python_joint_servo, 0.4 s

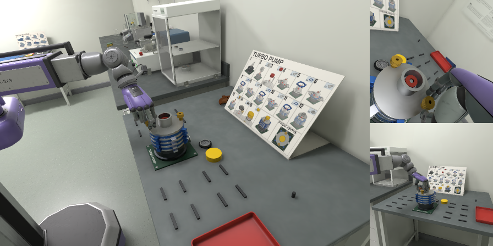R joints 30 92 61 -31 -72 59, 543 -376 155, -1 1 -100, 10 -100 -1, 28, tips 15 26 122, 23 69 123, 7 68 122, -9 32 78, -18 32 70. Torso joints 689. Base. Camera 359 -954 516, 41 73 -54, 83 -55 -11
arm.servo_j([0.519, 1.605, 0.061, -0.543, -1.256, 1.030])
arm.gripper.move(0.028)
arm.move_thumb(0.015, 0.026, 0.122)
arm.move_index(0.023, 0.069, 0.123)
arm.move_middle(0.007, 0.068, 0.122)
arm.move_ring(-0.009, 0.032, 0.078)
arm.move_little(-0.018, 0.032, 0.070)
torso.move(0.689)
base.move(0.000, 0.000, 0.000)

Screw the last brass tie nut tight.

arm.servo_j([0.652, 1.606, 0.027, -0.099, -0.965, 0.160])
arm.gripper.move(0.017)
arm.move_thumb(0.015, 0.032, 0.122)
arm.move_index(0.023, 0.064, 0.123)
arm.move_middle(0.007, 0.064, 0.123)
arm.move_ring(-0.009, 0.032, 0.077)
arm.move_little(-0.018, 0.032, 0.071)
